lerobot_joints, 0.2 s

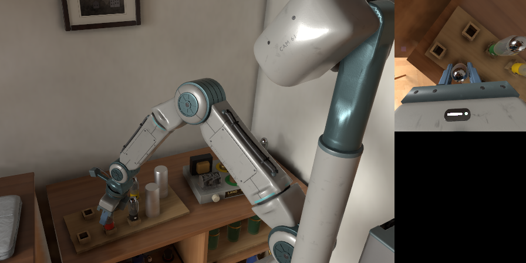R joints -16 48 13 99 -11 14 -10, 599 277 73, 26 24 -94, 68 -74 0, 35. Torso joints 495. Base. Camera -322 501 921, 74 -44 -50, -50 -87 3
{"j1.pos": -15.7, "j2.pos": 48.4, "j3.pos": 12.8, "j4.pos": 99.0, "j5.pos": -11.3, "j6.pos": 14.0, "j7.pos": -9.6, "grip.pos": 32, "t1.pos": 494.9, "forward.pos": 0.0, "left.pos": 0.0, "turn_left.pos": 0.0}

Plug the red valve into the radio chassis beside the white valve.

{"j1.pos": -15.7, "j2.pos": 48.4, "j3.pos": 12.8, "j4.pos": 98.9, "j5.pos": -11.3, "j6.pos": 14.1, "j7.pos": -9.6, "grip.pos": 0, "t1.pos": 494.9, "forward.pos": -0.1, "left.pos": 0.0, "turn_left.pos": 0.0}
